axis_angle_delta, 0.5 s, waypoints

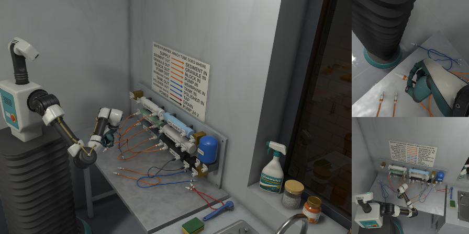R 302 -303 949, -10 -32 -94, 2 95 -33, 0, tips 18 39 107, 20 54 108, 7 45 63, -10 43 56, -22 42 51. Base. Camera -758 -1589 1970, 72 54 -44, 62 -78 5

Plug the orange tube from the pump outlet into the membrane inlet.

position: 2.8 -1.8 5.0; rotation: -0.26 -0.25 -0.93 35.9; thumb: 0.0 0.9 -0.5; index: 0.0 -0.9 -0.5; middle: 0.0 0.0 0.0; ring: 0.0 0.0 0.0; little: 0.1 -0.1 0.0
base: 0.0 0.0 0.0
